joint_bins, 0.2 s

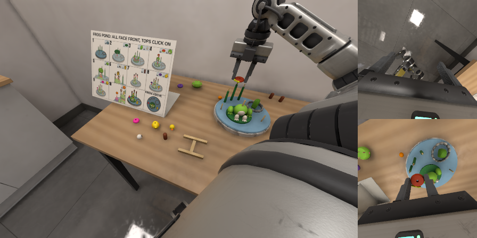R joints 127 99 -105 103 -91 112 -107, 299 -518 161, 1 -1 -100, -93 -36 0, 34. L joints 100 71 -90 116 -83 97 -91, 380 310 133, 0 0 -100, 70 -71 0, 110. Torso joints 330. Base. Head -40 47. Camera 102 -51 403, 53 -44 -73, -64 -77 0

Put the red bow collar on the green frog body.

105 145 150 152 131 127 82 55 128 128 128 128 128 128 128 255 129 128 128 128 128 128
